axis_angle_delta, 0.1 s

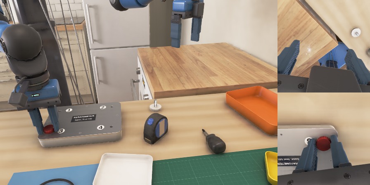R 495 -210 51, 0 0 -100, -45 -89 0, 29. L 589 246 206, 0 0 -100, 0 -100 0, 94. Base. Camera 983 -314 371, -67 58 -47, 67 74 -4

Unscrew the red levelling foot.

right position: 0.0 0.0 0.1; rotation: 0.00 0.00 1.00 15.0; gripper: 4.4
left position: 0.0 0.0 0.0
